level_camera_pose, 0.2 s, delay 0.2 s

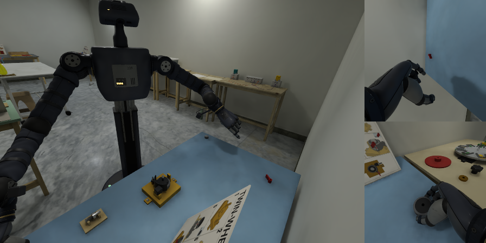R -365 533 194, 60 80 -7, -11 0 -99, 35, tips 15 11 124, 15 78 125, 6 44 70, -10 40 62, -21 40 56. L 294 418 745, 62 76 17, -26 0 97, 41, tips 15 -8 124, 15 -85 125, 7 -44 74, -10 -40 66, -21 -39 60. Base. Camera 549, 2 44 90, 100 -5 0
R409633298560580493489500401035t500500500i500500500m500500500r500500500l500500500 L573604436562576517474500597041t500500500i500500500m500500500r500500500l500500500 B500500500

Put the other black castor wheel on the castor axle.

R418625307560580501501500400021t501519498i502482497m500500495r500500496l500501497 L574604436562576517474500597041i500499500l501500499
